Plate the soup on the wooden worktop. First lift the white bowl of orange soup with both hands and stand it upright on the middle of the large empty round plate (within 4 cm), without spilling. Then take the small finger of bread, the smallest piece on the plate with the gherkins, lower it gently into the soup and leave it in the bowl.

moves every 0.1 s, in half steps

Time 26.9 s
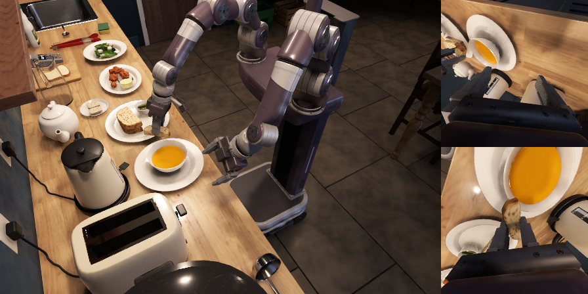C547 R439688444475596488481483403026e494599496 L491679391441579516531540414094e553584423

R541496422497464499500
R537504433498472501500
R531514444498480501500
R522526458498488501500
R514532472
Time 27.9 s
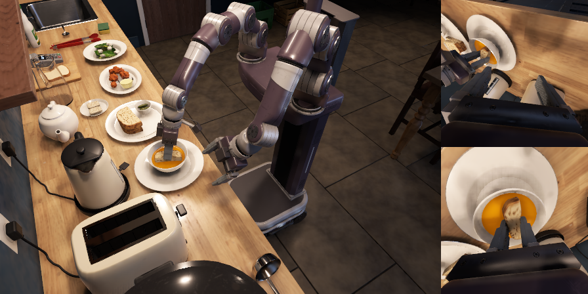C547 R450699422480596482507483402026e495611485 L492679391441579516531540414094e553584423

R500506504
hold
hold
hold
hold
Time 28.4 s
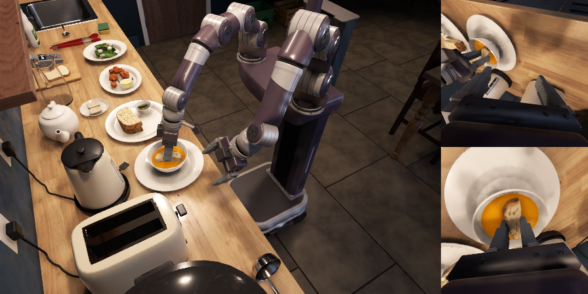C547 R450700422480596482507483402026e495612485 L492679391441579516531540414094e553584423

R501498502500500500520
hold
hold
hold
R502496504
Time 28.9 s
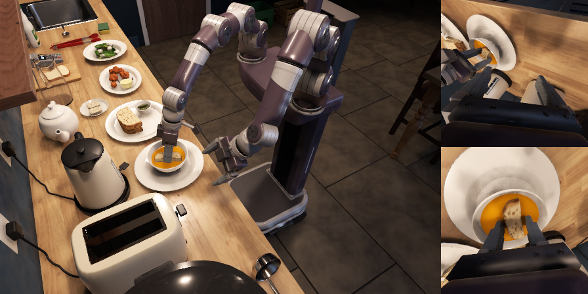C547 R450700422480596482507483402046e495612485 L491679391441579516531540414094e553584423

R502490504
R502480504
R502466504
R502454506500500500508
R511444515
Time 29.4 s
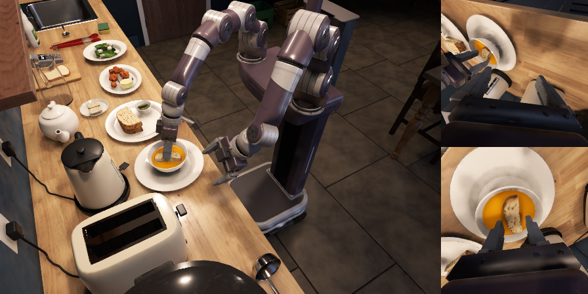C547 R450693422480596482507483402048e496608486 L491679391441579516531540414094e553584423

R519442529499500498524
R530442546
R540444559502500499516
R545446566
R541450563502500499506
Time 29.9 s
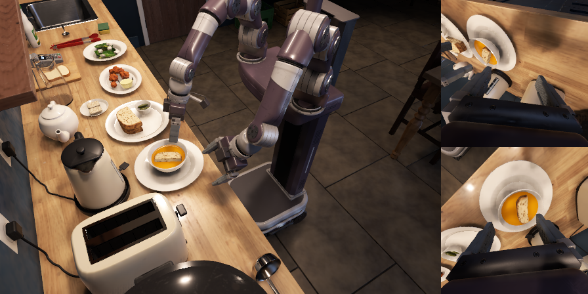C547 R457680432480596481507483402088e503592497 L491679391441579516531540414094e553584423

R531462548
R520476533
R510488518
hold
hold
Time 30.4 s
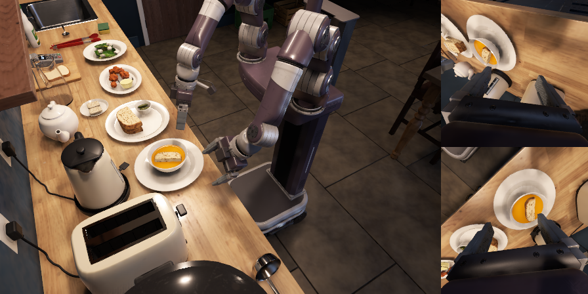C547 R463673441480596482507483402094e507585503 L491679391441579516531540414094e553584423

hold
hold
hold
hold
hold
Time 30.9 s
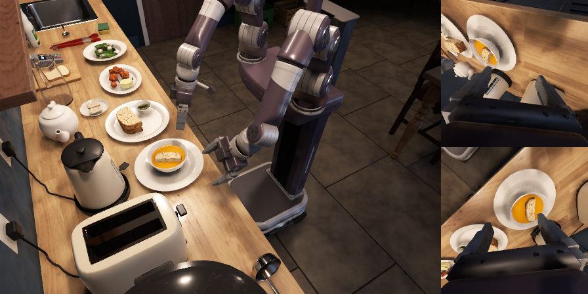C547 R463673441480596482507483402094e507585503 L492679391441579516531540414094e553584423

hold
hold
hold
hold
hold
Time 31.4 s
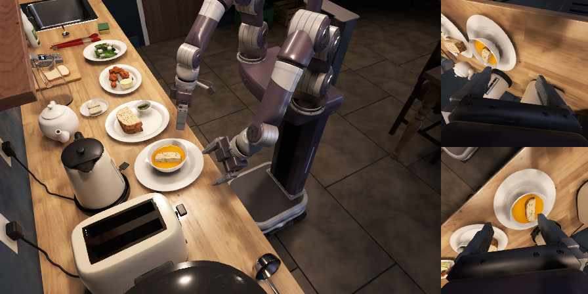C547 R463674441480596482507483402094e507585503 L492679391441579516531540414094e553584423

hold
hold
hold
hold
hold
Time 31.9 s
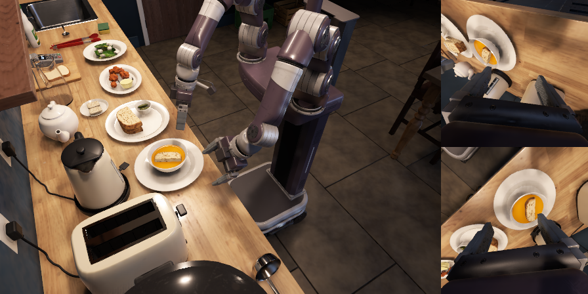C547 R463674441480596482507483402094e507585503 L491679391441579516531540414094e553584423

hold
hold
hold
hold
hold
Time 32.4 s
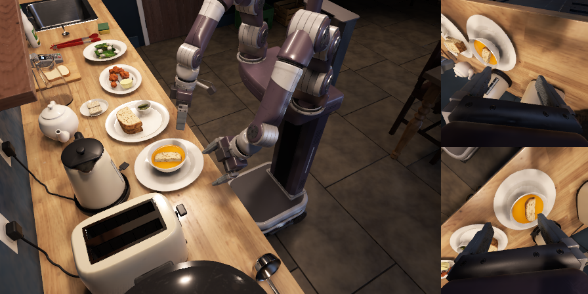C547 R463674441480596482507483402094e507585503 L492679391441579516531540414094e553584423

done
